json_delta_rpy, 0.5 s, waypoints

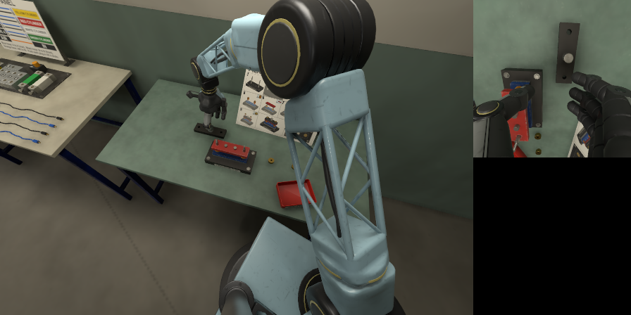R 448 645 145, 1 1 -100, 97 25 1, 61, tips 0 -43 175, 30 42 178, 0 41 178, -30 42 178. Camera -3 239 821, 43 27 -86, 53 -85 0

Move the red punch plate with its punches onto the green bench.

{"arm": {"position": {"x": -44.3, "y": -98.4, "z": 18.0}, "rotation": {"roll": -0.5, "pitch": 0.4, "yaw": 0.0}, "grip": 0.41, "thumb": {"thumb_x": 0.0, "thumb_y": -0.4, "thumb_z": 0.0}, "index": {"index_x": 0.0, "index_y": -0.3, "index_z": 0.0}, "middle": {"middle_x": 0.0, "middle_y": 0.1, "middle_z": 0.0}, "ring": {"ring_x": 0.0, "ring_y": 0.3, "ring_z": 0.0}}}
